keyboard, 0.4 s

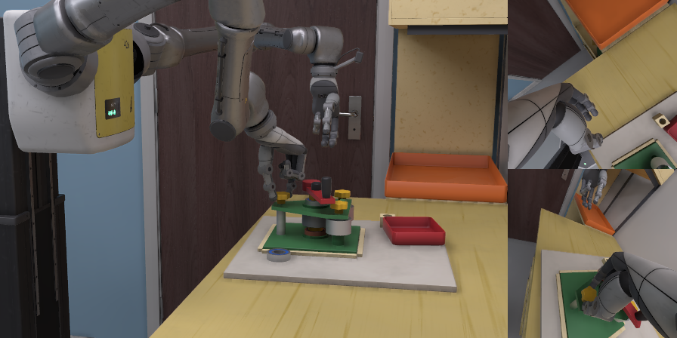R 57 300 1398, 2 100 0, 79 -2 62, 15, tips 15 28 134, 17 70 135, 7 47 74, -11 43 65. L 178 222 1680, -13 70 -70, -13 -71 -69, 34, tips 15 -26 134, 26 -76 136, 7 -75 135, -11 -43 72. Base. Camera 411, 0 18 98, 100 0 0

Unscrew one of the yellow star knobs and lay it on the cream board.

R> a2 f1 w1 q50 x14 middle 0 0 -5 ring 0 1 -3
